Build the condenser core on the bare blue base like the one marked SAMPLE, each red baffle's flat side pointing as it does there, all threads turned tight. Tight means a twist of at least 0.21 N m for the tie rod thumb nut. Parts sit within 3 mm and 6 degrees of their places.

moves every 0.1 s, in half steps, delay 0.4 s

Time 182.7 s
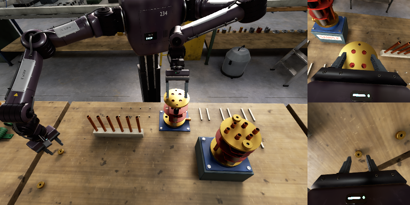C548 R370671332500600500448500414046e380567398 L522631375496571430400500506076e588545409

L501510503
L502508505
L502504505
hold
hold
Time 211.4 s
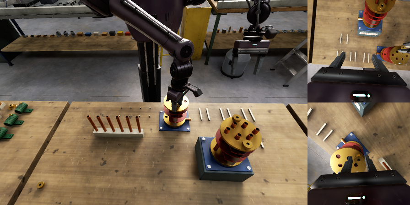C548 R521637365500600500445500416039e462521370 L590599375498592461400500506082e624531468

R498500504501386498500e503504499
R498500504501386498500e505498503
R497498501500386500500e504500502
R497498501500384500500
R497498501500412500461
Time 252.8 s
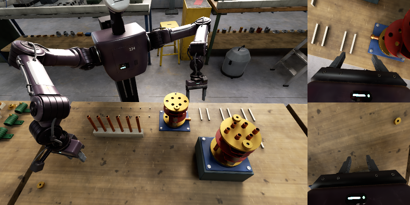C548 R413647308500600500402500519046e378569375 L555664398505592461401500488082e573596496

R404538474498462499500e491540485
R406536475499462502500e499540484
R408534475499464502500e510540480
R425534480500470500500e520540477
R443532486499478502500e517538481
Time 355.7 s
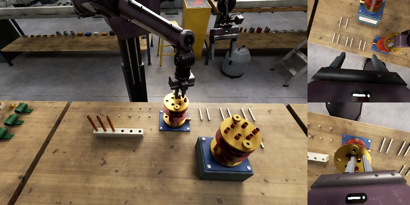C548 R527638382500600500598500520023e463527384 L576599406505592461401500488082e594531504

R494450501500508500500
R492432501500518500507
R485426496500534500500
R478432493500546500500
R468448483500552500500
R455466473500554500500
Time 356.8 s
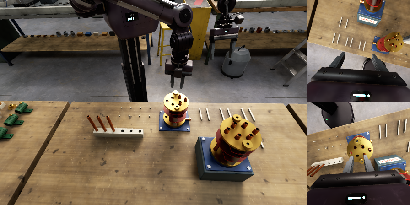C548 R520616378500600500597500476030e450517380 L576599406505592461401500488082e594531504

R432498460500556500500
R430498463500556500500
R429500468500556500500
R427500474500556500500
R425498480500556500500
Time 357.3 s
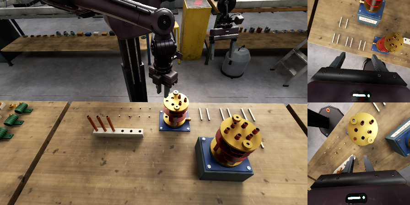C548 R503616365500600500570500429030e433519374 L576599406505592461401500488082e594531504

R424498484500556500500
R422498490499556502500
R421500497500556500500
R420500502500556500500e433508514
R420498506500556500500
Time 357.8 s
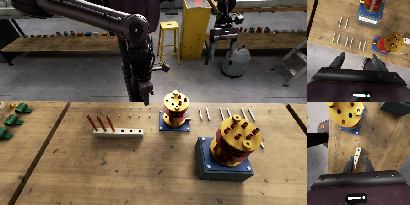C548 R484616357500600500523500403030e414522372 L576599406505592461401500488082e594531504

R418498508500558500500e436502524
R419500511500558500500e437498530
R421500510500556500500
R428510508502556501500
R440524506502556501500
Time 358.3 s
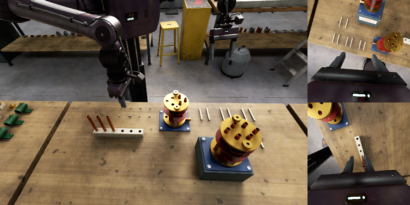C548 R462616355500600500470500405030e394525375 L576599406505592461401500488082e594531504

R455544503499556502500
R470558500499554502500
R482564501500550500500
R489562501500542500500
R494546501500524500500
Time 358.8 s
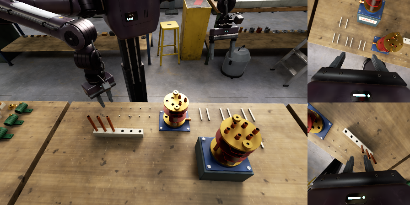C548 R442618358500600500424501435030e376529384 L576599406505592461401500488082e594531504

R497526500500508500500
R499512502498502499500
R500506503
hold
R499500502
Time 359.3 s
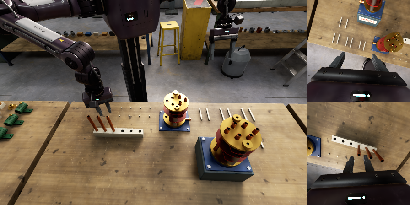C548 R437634357500600500404500470030e375536383 L576599406505592461401500488082e594531504

hold
hold
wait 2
R500498503
hold
R500498503
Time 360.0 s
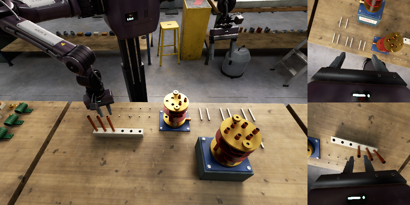C548 R438637357500600500404500471030e375536383 L576599406505592461401500488082e594531504

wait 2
R499508502
R499520502
R499528502502500501500e510520490
R498530503
R498528503
R499520502
R500510503
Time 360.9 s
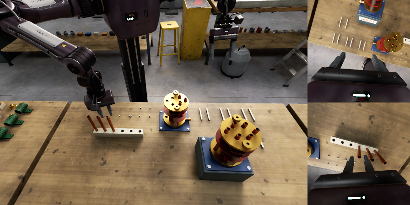C548 R438639357500600500404500471030e376537383 L576599406505592461401500488082e594531504

hold
hold
R499498502500500500470
hold
hold
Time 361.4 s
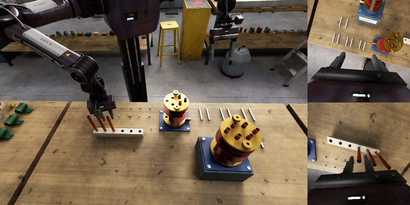C548 R438645357500600501404500471030e377541381 L576599406505592461401500488082e594531504

hold
hold
hold
hold
hold
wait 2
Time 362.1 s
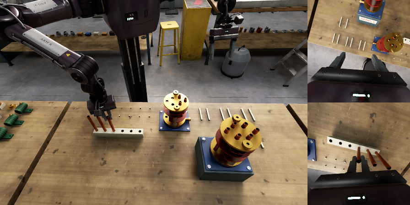C548 R438645357500600501404500471013e377541381 L576599406505592461401500488082e594531504

R498488503
R498472503
R499450502
R503430502
R509418505
R520410507
R535404510500502500500e525454491
R548402509e537432488
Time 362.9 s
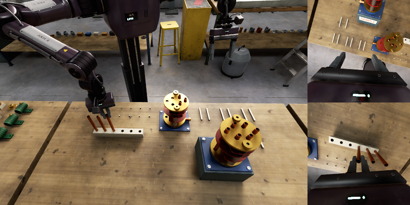C548 R437639357500600501404500471013e376539383 L576599406505592461401500488082e594531504

R554402512500504500500e547420491
R557404514e552412497
R566412516500502500500e564414499
R578424517500502500500e576420500
R591444520500504500500e588440494
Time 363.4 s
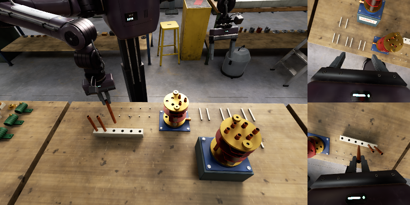C548 R445615358500600500404500472013e378528383 L576599406505592461401500488082e594531504

R601460520e593460488
R607480522500502500500e601478484
R607492522e604488487
R607498522500504497500e605496492
R609498523500504497500e606498501
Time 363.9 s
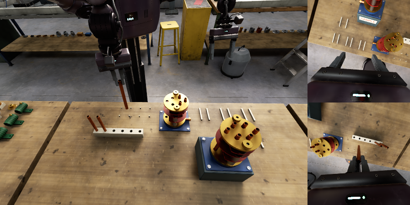C548 R465593362499600500403500475013e396507382 L576599406505592461401500488082e594531504

R606498523e611490517
R601500523498502499500e607492525
R587508519e592508518
R567520514501502498500e574520512
R535532507
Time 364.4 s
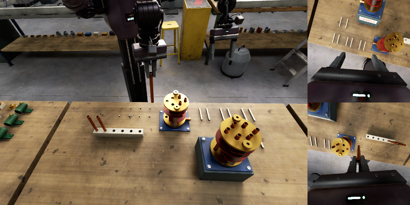C548 R496591368499600501402500478013e424503380 L576599406505592461401500488082e594531504

R509534502
R497524500498500499500
R494510501
R496504502
R498502503
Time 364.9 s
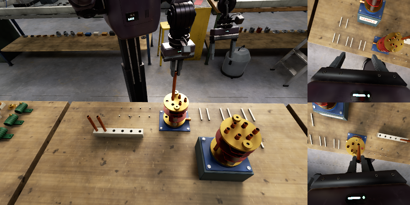C548 R518595372499600501402499479013e445505385 L576599407505592461401500488082e594531504

hold
R497500500
hold
hold
hold
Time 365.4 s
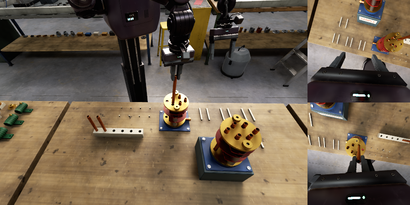C548 R518599372500600501402500479013e446507384 L576599406505592461401500488082e594531504

hold
hold
hold
R494498501
hold
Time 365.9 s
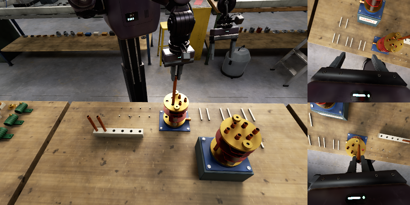C548 R518599372500600501402500479013e446507383 L576599406505592461401500488082e594531504

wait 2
R494504501
R492508501
hold
R494502501
R496506502
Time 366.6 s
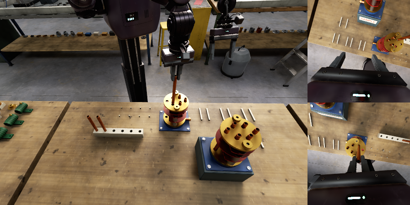C548 R518599372500600501402500479013e446507383 L576599406505592461401500488082e594531504

R496510502
R496512502
R496510502
R497504500
hold
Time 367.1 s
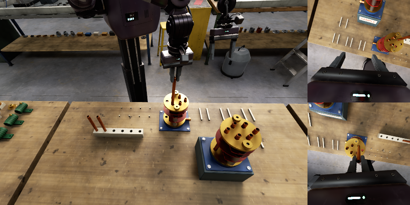C548 R517601372500600500402500479013e445508383 L576599406505592461401500488082e594531504

R496498502
hold
hold
R496506502
R496518502
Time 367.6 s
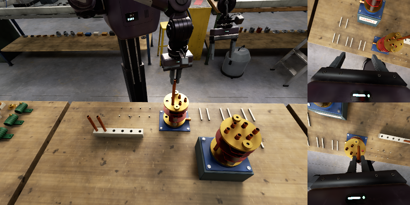C548 R517604372500600501402500479013e446509382 L576599406505592461401500488082e594531504

R496536502
R496552502
R497560500
R496560499
R496560502
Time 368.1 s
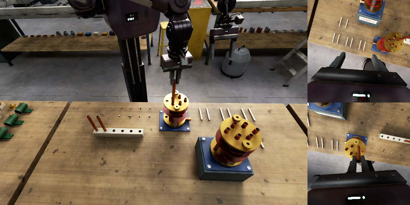C548 R517606372500600500402500479013e446510382 L576599406505592461401500488082e594531504

R496562502
R496560502
R496556502e517532498
R496544502e517526501
R496530502e514522501
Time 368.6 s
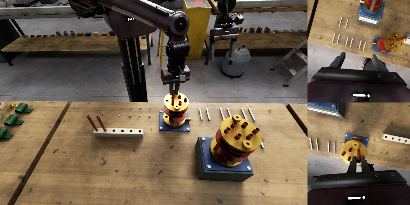C548 R517622372500600501402500479013e449519379 L576599406505592461401500488082e594531504

R496520502e512516501
R496514502500500500510
R496508502
hold
hold
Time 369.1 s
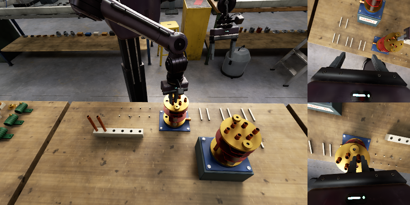C548 R517636372500600501402500479013e452527378 L576599406505592461401500488082e594531504

hold
hold
R497486500
R494474501
R486462499500502497500
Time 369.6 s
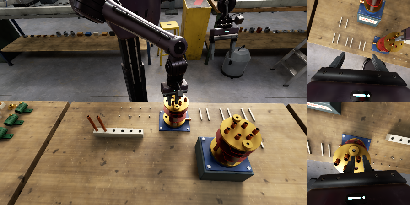C548 R517638372500600501402500479023e453528378 L576599406505592461401500488082e594531504

R470454497500502500507
R440464492500504500500
R415482490500506500500
R397492486500508500500e419482483
R391494484500510500500e411486487
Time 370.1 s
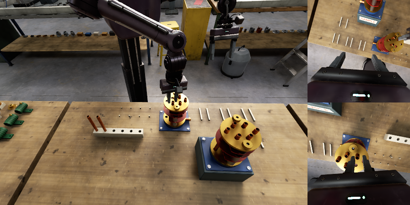C548 R515632371500600500402501480023e450525377 L576599406505592461401500488082e594531504

R390496486500510500500e398508485
R390496486500508500500
R388500485502508501500e394518499
R388502485500510503500e392528505
R388506485499510502500e389542513
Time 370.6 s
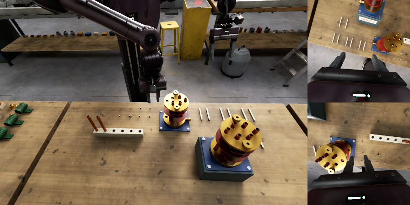C548 R491628368500600500401500487030e429519373 L576599406505592461401500488082e594531504

R388506485500508500500e395532525
R388510485500508500500
R391512484500510500500
R393512485499510502500e411538547
R397512486499508502500
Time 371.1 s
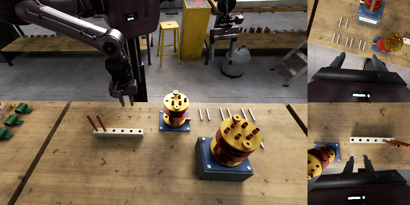C548 R461629363500600500400500496030e398526374 L576599406505592461401500488082e594531504

R415516490502506501500
R438516492500506500500
R467516497
R490516500e501512498
R499512502e509508492
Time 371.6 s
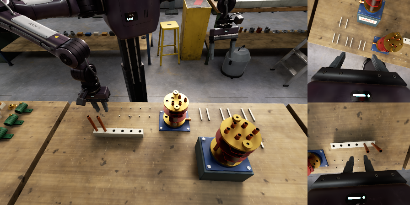C548 R432632359500600500400500504030e371535387 L576599406505592461401500488082e594531504

R499506502e508504493
hold
hold
hold
hold
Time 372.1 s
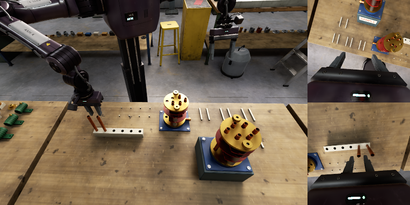C548 R425636358500600500400500506030e366539391 L576599406505592461401500488082e594531504

hold
hold
R502498504
R503498502
hold
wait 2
